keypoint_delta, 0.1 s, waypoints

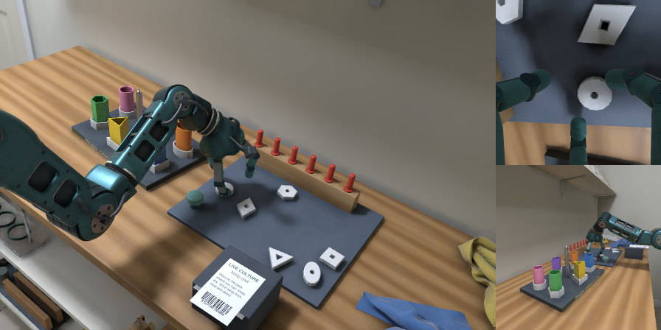R 28 659 805, 27 96 6, -93 27 -25, 63, tips 0 -40 152, 34 20 152, -34 20 152. Base. Camera 711, 6 61 79, 100 -10 0

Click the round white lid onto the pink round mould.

R500520500496500499504498502t500500500i500500500m501500500 B500500500
